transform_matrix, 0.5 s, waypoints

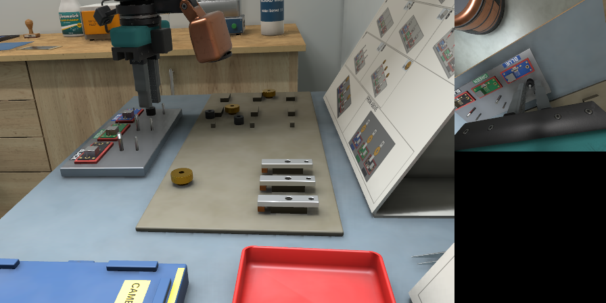R 729 88 43, -1 0 -100, 47 88 0, 20. Camera 769 -625 230, 11 92 -38, 99 -14 -5
matrix: -0.882 0.470 -0.005 0.729 0.470 0.882 0.002 0.088 0.006 0.000 -1.000 0.043; gripper: 0.020

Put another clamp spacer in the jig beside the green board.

matrix: -0.995 -0.105 0.000 0.808 -0.105 0.995 0.003 0.070 0.000 0.003 -1.000 0.056; gripper: 0.023
